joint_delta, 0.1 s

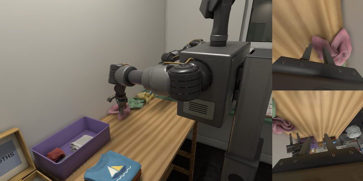R joints 90 50 -106 111 -40 19 57, 474 -169 173, -6 67 -74, -99 -12 -2, 44. L joints 84 -7 -111 49 -60 3 29, 644 -3 60, 18 -10 -98, 84 -50 20, 36. Torso joints 757. Base. Camera -161 784 662, 59 -71 -37, -78 -63 -4

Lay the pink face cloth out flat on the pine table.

R500500500499500500499500 L485471479426493536478500 B500500500
